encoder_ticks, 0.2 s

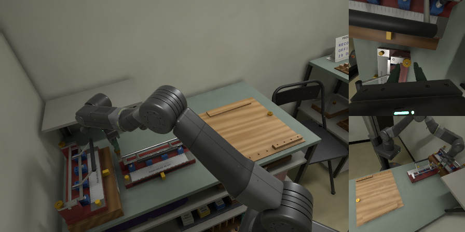R joints -5 61 41 0 79 118, 759 -5 155, 0 0 -100, 92 -39 0, 36. Torso joints 485. Base. Camera 107 386 851, 47 -62 -63, -84 -54 -10
1991,2738,2510,2047,2943,3392,36,485,0,0,2048

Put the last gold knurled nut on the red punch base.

1993,2737,2510,2047,2946,3390,36,485,0,0,2048
